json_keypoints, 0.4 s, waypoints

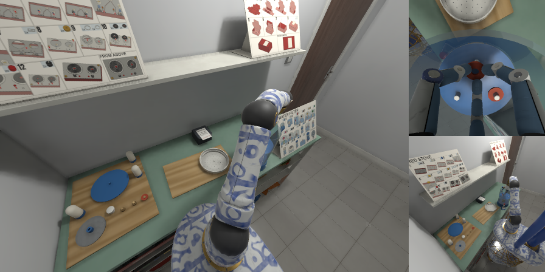R 359 -420 1078, 15 25 -96, 50 -86 -14, 21, tips 0 -19 146, 15 9 145, -16 10 145. Base. Camera 11 109 1622, 63 -36 -69, -50 -87 0
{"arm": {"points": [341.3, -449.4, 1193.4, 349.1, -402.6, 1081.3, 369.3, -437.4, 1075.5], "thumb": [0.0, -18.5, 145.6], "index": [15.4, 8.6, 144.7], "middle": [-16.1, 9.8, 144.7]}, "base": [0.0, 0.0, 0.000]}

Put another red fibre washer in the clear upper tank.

{"arm": {"points": [348.0, -442.7, 1180.4, 359.4, -402.3, 1067.2, 372.2, -424.4, 1063.6], "thumb": [0.0, -16.0, 144.2], "index": [11.2, 6.5, 142.8], "middle": [-11.9, 7.1, 142.8]}, "base": [-0.2, 0.0, 0.000]}
